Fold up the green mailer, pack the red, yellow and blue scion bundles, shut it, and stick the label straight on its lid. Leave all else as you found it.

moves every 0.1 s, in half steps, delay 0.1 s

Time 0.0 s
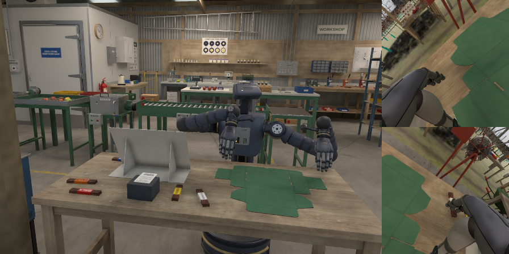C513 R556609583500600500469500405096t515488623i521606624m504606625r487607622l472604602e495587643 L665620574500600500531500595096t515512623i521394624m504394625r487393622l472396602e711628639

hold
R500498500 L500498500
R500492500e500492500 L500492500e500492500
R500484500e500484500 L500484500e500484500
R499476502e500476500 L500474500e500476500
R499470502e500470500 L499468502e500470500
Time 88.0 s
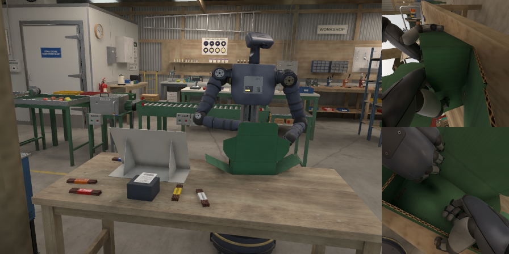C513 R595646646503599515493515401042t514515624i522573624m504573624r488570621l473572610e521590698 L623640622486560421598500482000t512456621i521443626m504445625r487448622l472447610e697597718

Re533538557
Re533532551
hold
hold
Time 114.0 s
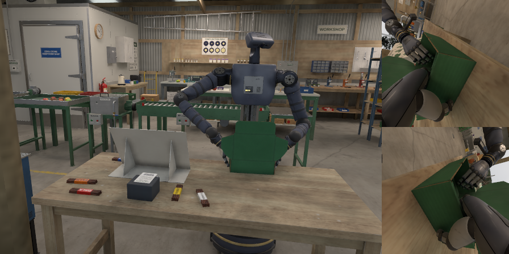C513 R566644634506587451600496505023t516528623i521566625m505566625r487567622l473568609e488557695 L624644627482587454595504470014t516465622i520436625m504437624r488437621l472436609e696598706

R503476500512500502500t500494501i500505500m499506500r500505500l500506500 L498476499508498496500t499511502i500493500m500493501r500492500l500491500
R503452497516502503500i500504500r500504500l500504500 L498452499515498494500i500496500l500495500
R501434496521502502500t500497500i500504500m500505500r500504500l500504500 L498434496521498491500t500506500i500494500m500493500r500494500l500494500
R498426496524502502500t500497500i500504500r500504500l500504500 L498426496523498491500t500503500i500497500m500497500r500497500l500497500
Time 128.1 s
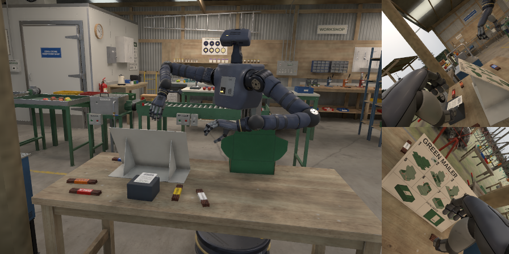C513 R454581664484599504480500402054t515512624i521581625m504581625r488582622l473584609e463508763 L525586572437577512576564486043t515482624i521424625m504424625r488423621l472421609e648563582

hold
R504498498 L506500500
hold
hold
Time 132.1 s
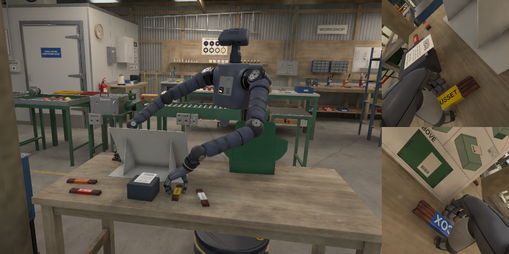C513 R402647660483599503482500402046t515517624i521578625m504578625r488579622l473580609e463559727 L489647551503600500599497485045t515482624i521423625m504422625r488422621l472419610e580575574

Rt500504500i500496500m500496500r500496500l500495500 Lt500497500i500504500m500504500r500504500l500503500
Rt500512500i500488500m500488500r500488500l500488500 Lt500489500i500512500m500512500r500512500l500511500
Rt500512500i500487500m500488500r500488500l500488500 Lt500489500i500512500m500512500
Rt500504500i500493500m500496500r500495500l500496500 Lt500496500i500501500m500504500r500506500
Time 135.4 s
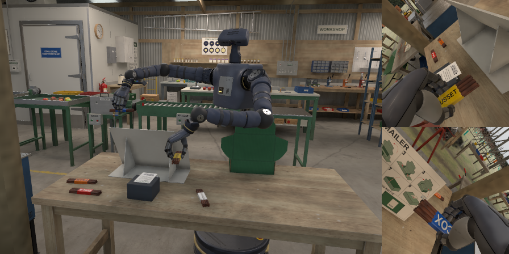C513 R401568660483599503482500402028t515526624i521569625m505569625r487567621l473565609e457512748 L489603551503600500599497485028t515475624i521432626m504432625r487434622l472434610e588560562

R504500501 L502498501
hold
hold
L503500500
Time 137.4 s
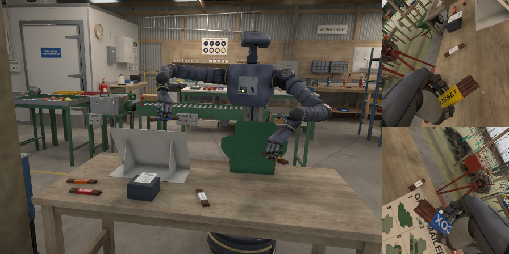C513 R478568598484598493541500409028t515526624i521569625m505569625r487567621l473565609e474512701 L611603556503600502591497542028t515475624i521432626m504432625r487434622l472434610e687560621

R495500503 B469499560
B473499553
B478500542
B484500532
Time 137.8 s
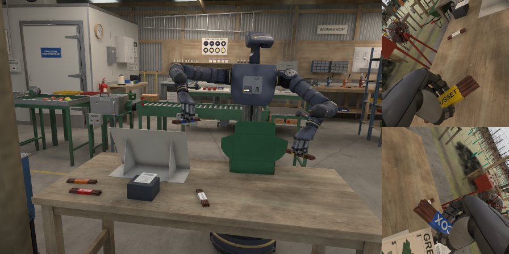C513 R504568591485598490555500416028t515526624i521569625m505569625r487567621l473565609e483512692 L642603571502600502583497556028t515475624i521432626m504432625r487434622l472434610e706560646

R494502498m499495498r501498500 L494500498 B489500523
B495500514
R494502500501502498500 L494500498
hold
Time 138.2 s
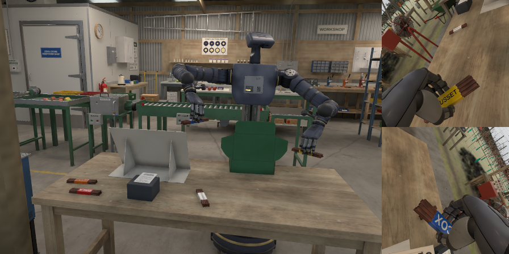C513 R509568589486598490558500418028t515526624i521569625m503568625r488567622l473565609e486512690 L648603575502600502580497560028t515475624i521432626m504432625r487434622l472434610e710560653

hold
hold
hold
hold
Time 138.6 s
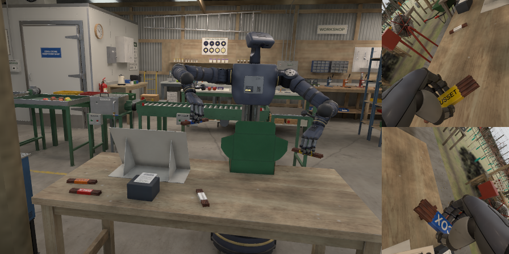C513 R510568589486599490558500418028t515526624i521569625m503568625r488566622l473565609e486512689 L649603575502600502580497560028t515475624i521432626m504432625r487434622l472434610e710560653

hold
hold
R519518537500508500500
R539534572502514501500
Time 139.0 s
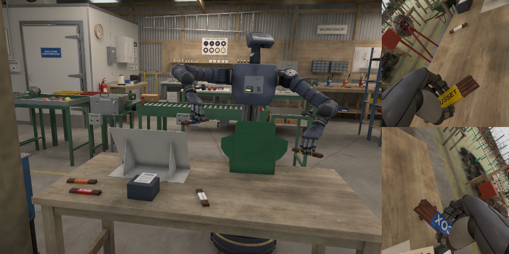C513 R511570591486599491556500417028t515526624i521569625m503568625r488566622l473565609e484511691 L649603574502600502580497560028t515475624i521432626m504432625r487434622l472434610e710560653

R546538588502518501500
R547536587500518500500
R547540584501518498500e482500540
R545544583503518500500e487504531
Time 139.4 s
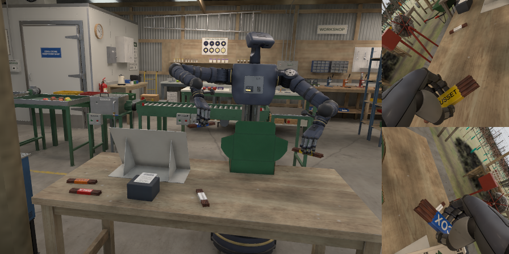C513 R520577608484598493546501411028t515526624i521569625m503568625r488566622l473565609e480511700 L649603575502600502580497560028t515475624i521432626m504432625r487434622l472434610e710560653

R545544580503518500500
R546544578503518500500
R547546574503520500500
R550548568503522500500
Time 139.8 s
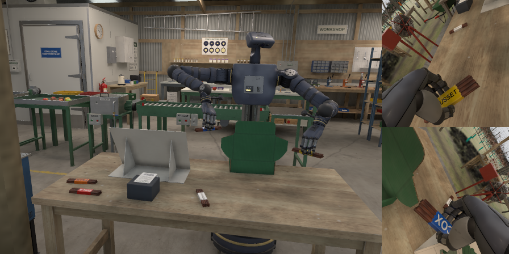C513 R530587625483599496534502406028t515526624i521569625m503568625r488566622l473565609e478514706 L649603575502600502580497560028t515475624i521432626m504432625r487434622l472434610e710560653

R550554558503524500500
R552560549504526501500e517532452
R554566538504528501500e530536434 Le502500501
R556570526503530500500e540546424
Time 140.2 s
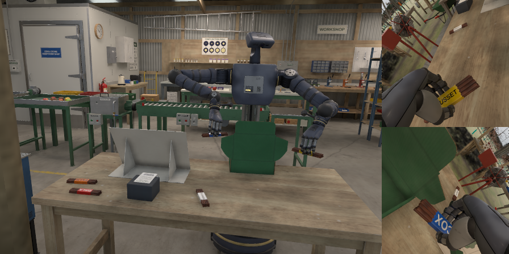C513 R542599638483598502515505401028t515526624i521569625m503568625r488566622l473565609e479521701 L649603575502600502580497560028t515475624i521432626m504432625r487434622l472434610e710560653

R561574515503532500500
R563572503503530503500
R566556496502522501500
R570538488500514500500
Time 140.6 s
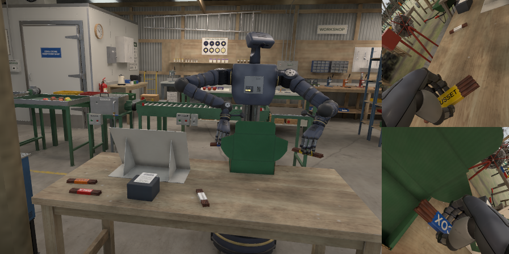C513 R555615640483598508493507400028t515526624i521569625m503568625r488566622l473565609e490533683 L649603575502600502580497560028t515475624i521432626m504432625r487434622l472434610e710560653

R573522485500508500500e567530442
R574512481e569520446
R575506479e566518453
R575506479e568522460
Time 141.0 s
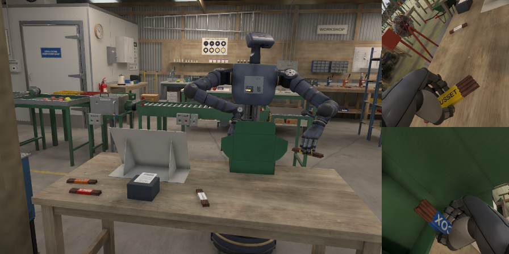C513 R573620636483598509488507401028t515526624i521569625m503568625r488566622l473565609e508542668 L649603575502600502580497560028t515475624i521432626m504432625r487434622l472434610e710560653

R575506479e569520464
R573506478e570516467
R575506479e569516471
R569504480e566516477
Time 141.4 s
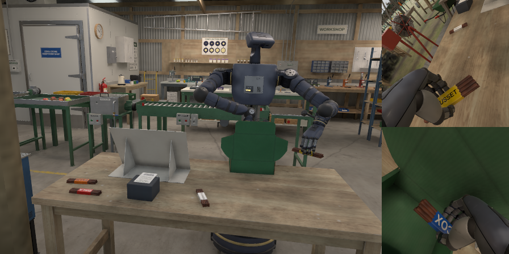C513 R589621631483598509488507401028t515526624i521569625m503568625r488566622l473565609e523546660 L649603575502600502580497560028t515475624i521432626m504432625r487434622l472434610e710560653

R543502489
hold
hold
hold
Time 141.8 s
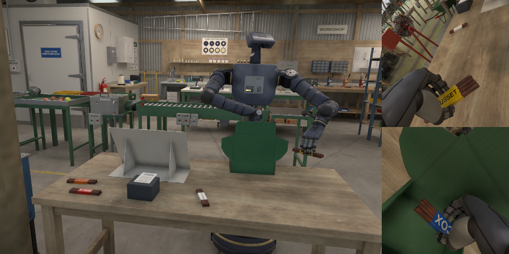C513 R595622629483598509488507401028t515526624i521569625m503568625r488566622l473565609e529547659 L649603575502600502580497560028t515475624i521432626m504432625r487434622l472434610e710560653

hold
hold
R500500497
hold
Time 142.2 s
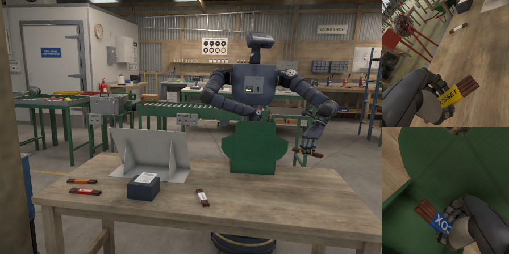C513 R595622629484598509488507401028t515526624i521569625m503568625r488566622l473565609e528547659 L649603575502600502580497560028t515475624i521432626m504432625r487434622l472434610e710560653

hold
hold
R500526497
R501552493 Lt500490498r501503499
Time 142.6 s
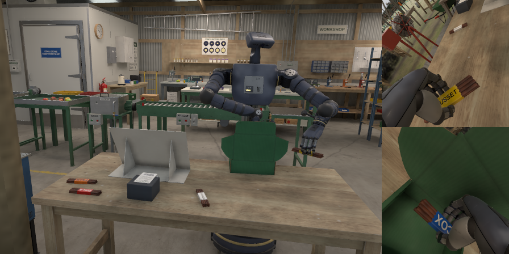C513 R594622629484598508488507401028t515526624i521569625m503568625r488566622l473565609e528547659 L649603575502600502580497560028t515475624i521432626m504432625r487434622l472434610e710560653

R500566494
R500566497e516530509
R500566500e516530509
R500562500e516530509
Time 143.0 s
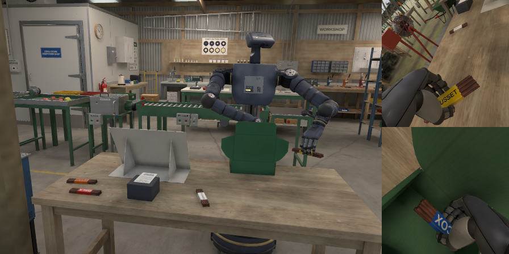C513 R594638628483598509488507401028t515526624i521569625m503568625r488566622l473565609e532555661 L649603575502600502580497560028t515475624i521432626m504433625r488434621l472434610e710560653

R502548501
R502528501
R499514502
hold
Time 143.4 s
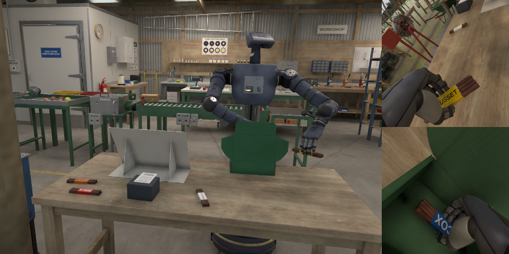C513 R595645628483598509488507401028t515526624i521569625m503568625r488566622l473565609e534559662 L649603575502600502580497560028t515475624i521432626m504433625r488434621l472434610e710560653

hold
Rt499512497m501496499r499498499
L500494500
L500462500
Rt499509498i500497500m501497499r500499500 L500426500
